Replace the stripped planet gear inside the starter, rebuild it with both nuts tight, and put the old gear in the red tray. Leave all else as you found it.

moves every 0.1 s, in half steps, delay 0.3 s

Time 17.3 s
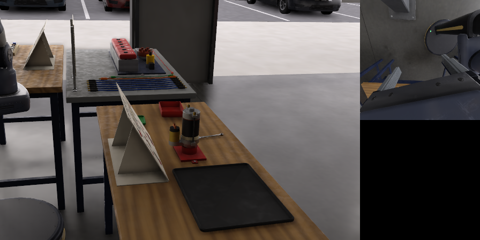C522 R309605601500600499446501584110e302527685

B530439476
B531437475
B532436474
B532436474
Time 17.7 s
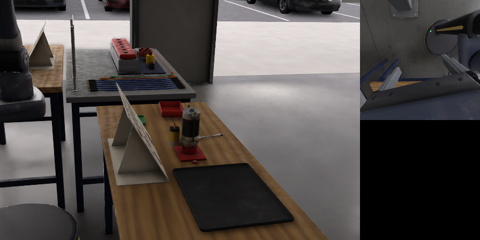C522 R326605586500600499451500587110e324527671

B532436474
B531437475
B530438475
B530439475
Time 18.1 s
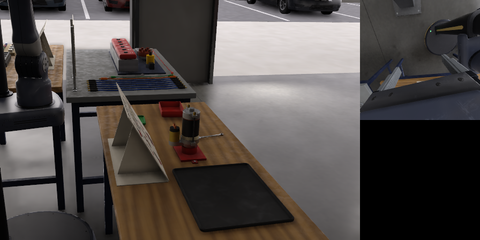C522 R344606567500600499458500591110e348527652

B528443477
B526447479
B525451480
B523455482
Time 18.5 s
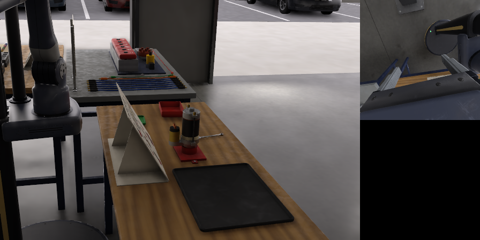C522 R360606548500600500466500594110e371527632

B521459484
B518465486
B515471488
B511478491
